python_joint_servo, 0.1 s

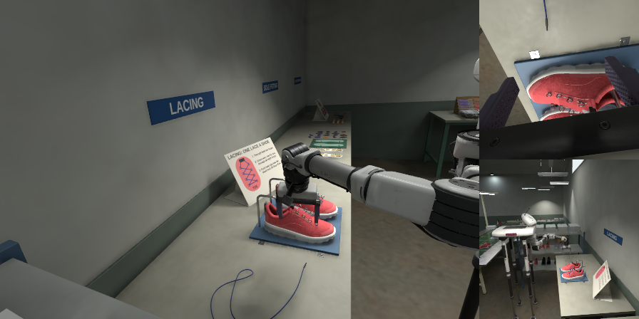R joints -70 99 86 112 72 81 44, 690 61 204, 2 -20 -98, 100 8 0, 100. Torso joints 676. Base. Camera 564 745 639, 40 -86 -32, -92 -39 -9
arm.servo_j([-1.221, 1.735, 1.508, 1.947, 1.254, 1.418, 0.771])
arm.gripper.move(0.100)
torso.move(0.676)
base.move(0.000, 0.000, 0.000)

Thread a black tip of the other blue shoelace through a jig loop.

arm.servo_j([-1.217, 1.725, 1.529, 1.951, 1.274, 1.411, 0.785])
arm.gripper.move(0.060)
